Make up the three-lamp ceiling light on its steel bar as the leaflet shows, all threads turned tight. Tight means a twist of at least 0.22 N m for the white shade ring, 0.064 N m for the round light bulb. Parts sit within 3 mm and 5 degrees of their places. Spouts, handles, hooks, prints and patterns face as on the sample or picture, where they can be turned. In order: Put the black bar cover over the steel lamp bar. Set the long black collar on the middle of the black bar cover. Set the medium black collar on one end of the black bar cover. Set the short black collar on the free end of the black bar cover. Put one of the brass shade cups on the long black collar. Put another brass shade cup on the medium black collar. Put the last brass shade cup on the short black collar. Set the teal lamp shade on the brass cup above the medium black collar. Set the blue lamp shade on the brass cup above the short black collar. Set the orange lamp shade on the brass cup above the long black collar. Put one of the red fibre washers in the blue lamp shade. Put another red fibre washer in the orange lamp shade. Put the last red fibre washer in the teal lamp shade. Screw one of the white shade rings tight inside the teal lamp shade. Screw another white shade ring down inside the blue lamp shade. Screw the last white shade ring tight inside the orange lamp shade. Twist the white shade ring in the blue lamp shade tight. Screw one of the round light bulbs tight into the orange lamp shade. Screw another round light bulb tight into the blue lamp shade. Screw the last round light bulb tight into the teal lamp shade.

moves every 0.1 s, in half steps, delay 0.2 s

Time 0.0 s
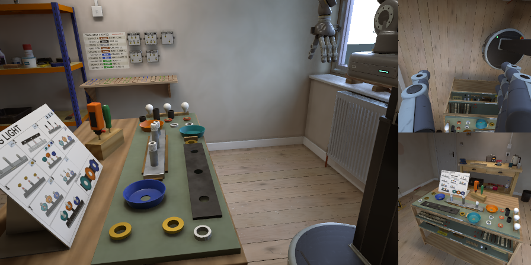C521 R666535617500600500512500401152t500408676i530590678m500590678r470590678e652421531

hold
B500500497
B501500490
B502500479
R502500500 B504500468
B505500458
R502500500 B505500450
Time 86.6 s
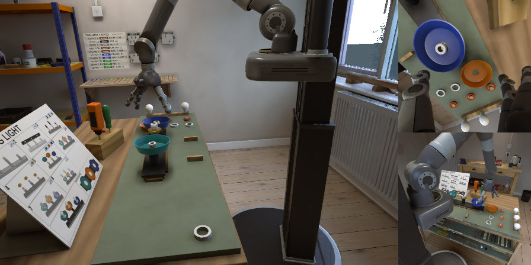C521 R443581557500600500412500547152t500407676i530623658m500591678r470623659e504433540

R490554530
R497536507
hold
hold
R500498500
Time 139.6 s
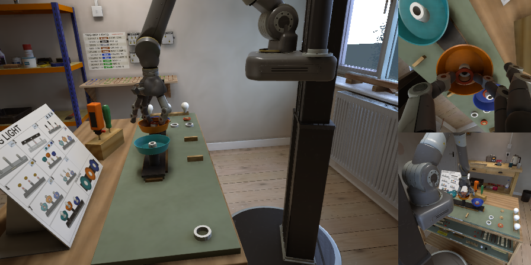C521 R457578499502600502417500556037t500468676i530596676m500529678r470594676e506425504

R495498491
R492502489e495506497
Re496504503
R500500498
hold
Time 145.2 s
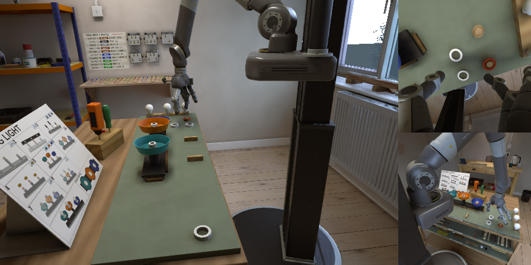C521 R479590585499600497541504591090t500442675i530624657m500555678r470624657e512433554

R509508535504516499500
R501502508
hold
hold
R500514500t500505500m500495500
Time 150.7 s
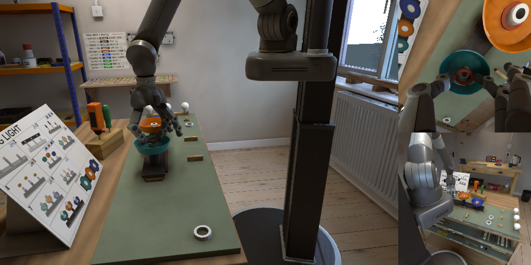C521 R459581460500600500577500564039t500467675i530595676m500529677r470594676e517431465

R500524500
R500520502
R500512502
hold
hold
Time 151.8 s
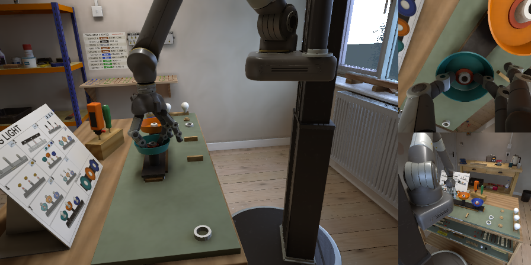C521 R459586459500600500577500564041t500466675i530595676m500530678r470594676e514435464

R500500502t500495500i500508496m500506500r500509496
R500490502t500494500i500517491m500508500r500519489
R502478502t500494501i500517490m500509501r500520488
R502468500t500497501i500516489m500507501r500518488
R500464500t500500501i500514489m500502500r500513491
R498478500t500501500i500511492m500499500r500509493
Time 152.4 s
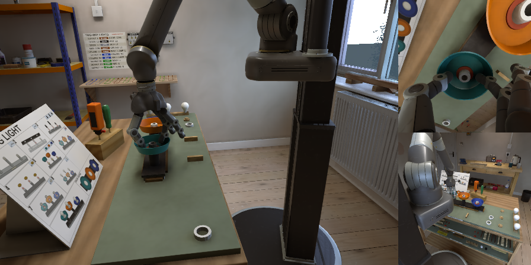C521 R459584460500600500577500564054t500460675i530609669m500537678r470610668e515433465

R500494500m500498500
R500500500i500503498
Ri500501499r500503497
R502494498t500496500m500504500
R504474489500490500500t500487500i500501499m500512500
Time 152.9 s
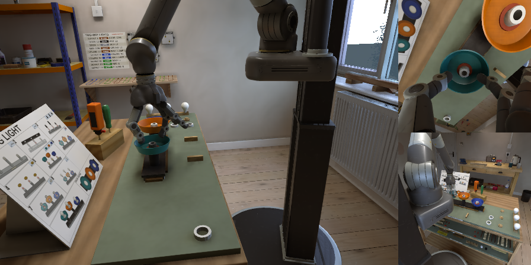C521 R459579460500600500577500564055t500460676i530624657m500538678r470622660e518430465

R512458472500474500500t500484500i500503497m500516500
R531476437500444500500
R550504402500414500500
R554522387502400500500
R555526383500398500500
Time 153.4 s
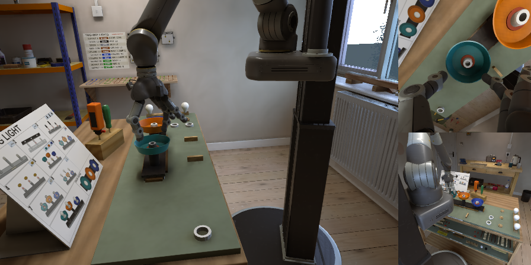C521 R463573452500600500560500580082t500447676i530623659m500552678r470622659e522426465

R556526385500398500500
R558524386500398500500
R558524384498398498500
R556526385498398498500
R556526387498398500500e495540466
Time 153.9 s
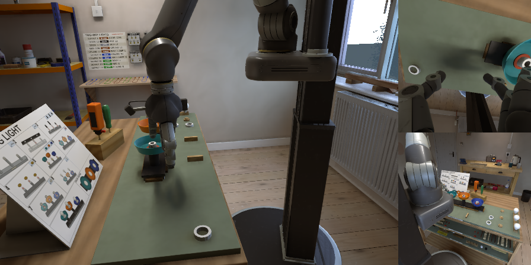C521 R478580420500600501466499594087t500444676i530622659m500554678r470622659e526432456

R558526386498400500500
R554524387498400500500
R551526393500404500500
R539536423500432500500
R522544456498462500500
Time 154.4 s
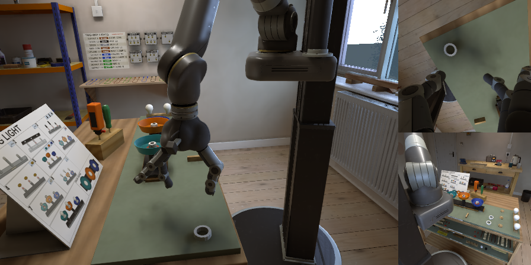C521 R494587388500600500403500523087t500444676i530622659m500554678r470622659e525444445

R508530483498484498500
R501508496498496498500
R500498502498500500500
R500498502
R500502502t500504500i500502498m500496500r500503497
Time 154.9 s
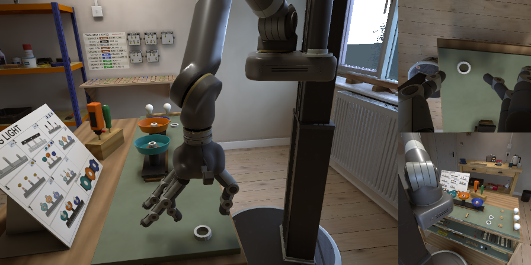C521 R500595376500600501401500486087t500444676i530622659m500554678r470622659e525454439

R500516502t500512500m500488500
R500530500m500488500
R500542500t500512500m500488500r500503497
R500548500t500512500m500488500
R500542500t500512500m500488500
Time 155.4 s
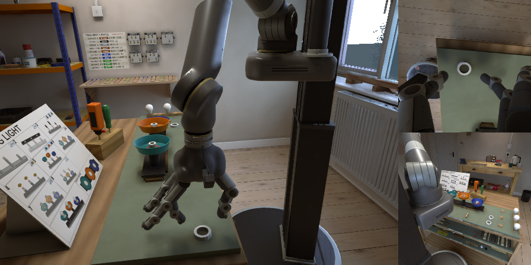C521 R500598376500600500401500487070t500452676i530621660m500545678r470622660e524456438

R500530500t500512500m500488500
R500518500t500502500m500498500
R500510502t500505499i500502498m500493499r500502498
Rt500508498i500499501m500488497r500499501
Rt500512497i500495504m500483495r500495504
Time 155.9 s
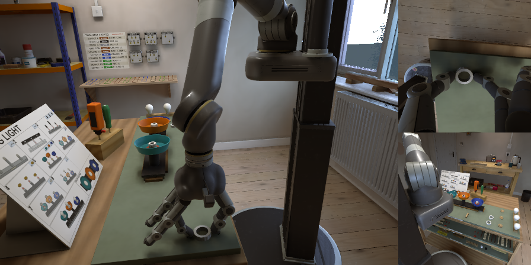C521 R500608376500600500401500487041t500466676i530621660m500530678r470621660e523463436

Ri500492506r500493505
Rt500512497i500492506r500492506
Ri500492506r500492505
Ri500492505r500492505
Ri500495503r500493505
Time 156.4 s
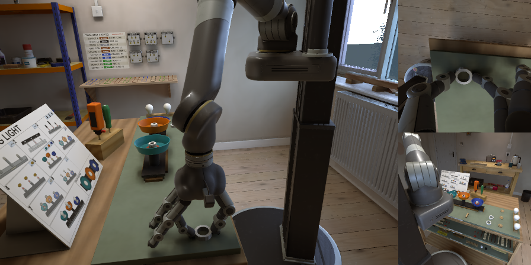C521 R500608376501600500401501487037t500467676i530614666m500527677r470613666e523464436

Rr500492504
R500500500i500496502r500495503
R500484500i500495503r500499500
R497462505500496502500i500495503r500497501
R488438526500474500500i500496502r500497501
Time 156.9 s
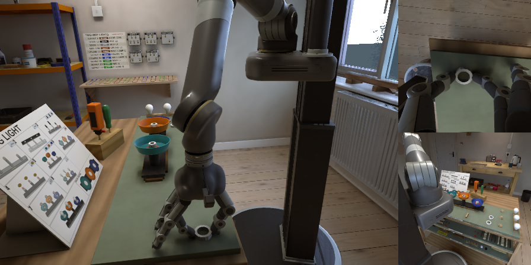C521 R500608376501600500401501487036t500467675i530606671m500527677r470601674e523463436

R476428554500448500500r500496502
R461440579500426500500r500496502
R455458592500410500500i500498501
R454466598502402500500
R454466598502402500500
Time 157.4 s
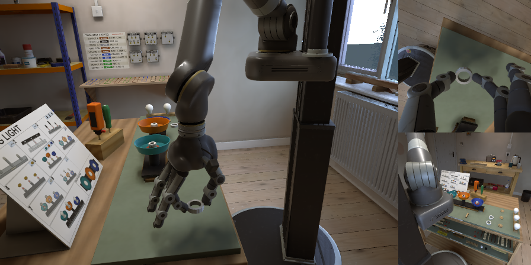C521 R495593387499600500412499452036t500468675i530599675m500527677r470598675e519449447

R455468594502408498500
R457470591502410498500
R457470589502412500500
R458472587502414500500
R460472583502416500500
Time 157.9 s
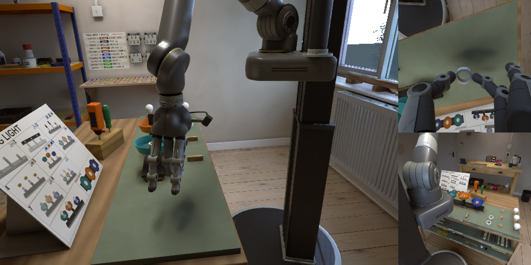C521 R482584413500600499485499401036t500468675i530598675m500527677r470596676e506438472

R462472583502418500500
R461472581502420500500
R461474579500420500500e487494587
R463474578500422500500
R461480581502422500500
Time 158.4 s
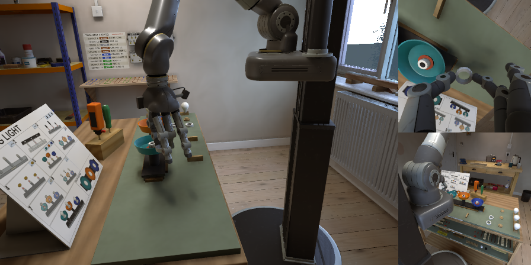C521 R471576436500600500561500421036t500468675i530598675m500527677r470596676e501433495

R461492581502420500500
R468512568500432500500
R482534539500460500500
R494540513502484500500
R498522500502496500500
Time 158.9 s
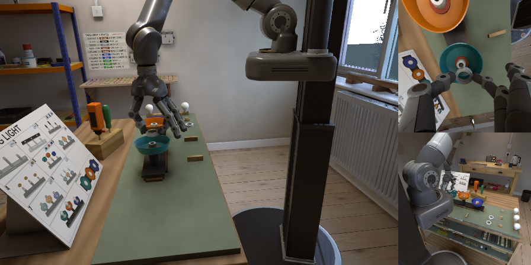C521 R461573458500600500598500482036t500468675i530598675m500527677r470596676e499434517

hold
hold
hold
R500508498
R500516500
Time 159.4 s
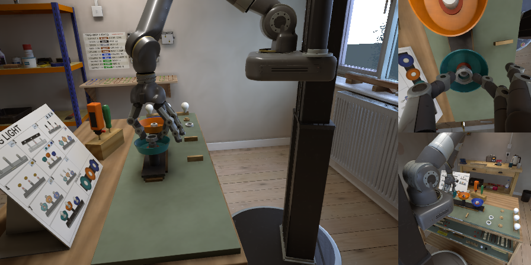C521 R460578460500600500599500490036t500468675i530598675m500527677r470596676e496437517

R500520500
R500518500
R500516500
R500512500
R500508500
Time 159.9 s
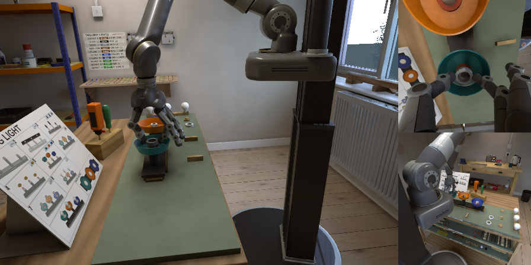C521 R460582459500600500599500490036t500468675i530598675m500527677r470596676e494440516

hold
hold
R500502500500522500500t500513497i500499500m500482495r500499500
R500502500500548500500t500514496m500481494
R502502500500576500500i500498500e517476451
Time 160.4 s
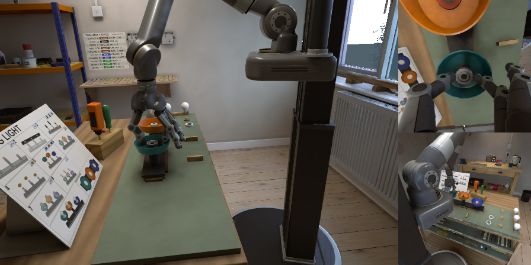C521 R460584459500600500599500487036t500468675i530598675m500527677r470595676e494441515

R500502500500600500500i500498501e523470434
R500502498500610500500
R500502500500612500500
R498500500500614500500
R498502500500616500500
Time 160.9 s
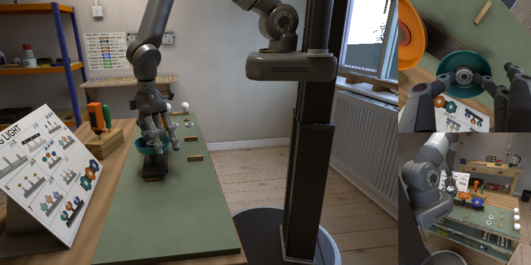C521 R460584459500600500556500417036t500468675i530595676m500528677r470594676e498435504

R498502500500616500500
R498500500500616500500
R498500502500614500500
R500500502500614500500
R500500502500616500500
